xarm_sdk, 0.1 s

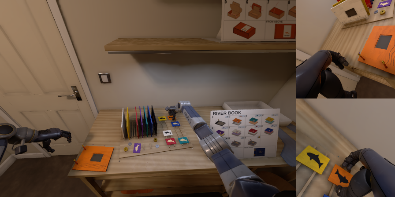R 739 -281 30, 0 0 -100, 100 4 0, 46, tips 15 16 124, 23 77 125, 7 77 125, -10 40 66, -21 39 59. L 503 439 118, 1 0 -100, -71 70 -1, 63, tips 15 -8 124, 24 -86 126, 6 -86 125, -10 -40 66, -22 -39 60. Base. Camera 122 -9 665, 82 -9 -57, -11 -99 0
right.set_servo_cartesian([738.8, -280.6, 30.5, -179.9, 0.1, 92.4])
right.set_gripper_position(409)
right.move_thumb(14.8, 16.0, 124.1)
right.move_index(23.5, 77.2, 124.8)
right.move_middle(6.6, 77.3, 125.2)
right.move_ring(-9.8, 40.2, 65.8)
right.move_little(-21.5, 39.2, 59.3)
left.set_servo_cartesian([503.4, 439.0, 117.6, -179.7, 0.1, -134.4])
left.set_gripper_position(559)
left.move_thumb(14.9, -7.7, 124.2)
left.move_index(23.9, -86.0, 125.7)
left.move_middle(6.3, -85.8, 125.4)
left.move_ring(-9.8, -40.2, 65.8)
left.move_little(-21.6, -39.0, 59.5)
base.move(0.0, 0.0, 0.0)

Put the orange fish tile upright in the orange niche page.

right.set_servo_cartesian([739.1, -280.5, 30.4, -179.9, 0.1, 92.4])
right.set_gripper_position(372)
right.move_thumb(14.8, 20.0, 124.1)
right.move_index(23.5, 74.2, 124.8)
right.move_middle(6.6, 73.3, 125.2)
right.move_ring(-9.8, 40.3, 66.0)
right.move_little(-21.4, 38.7, 59.4)
left.set_servo_cartesian([503.7, 439.1, 117.3, -179.7, 0.1, -134.4])
left.move_index(23.9, -86.1, 125.7)
left.move_middle(6.3, -86.4, 125.3)
left.move_ring(-9.9, -40.1, 65.8)
left.move_little(-21.3, -39.5, 59.1)
base.move(0.1, -0.1, 0.0)
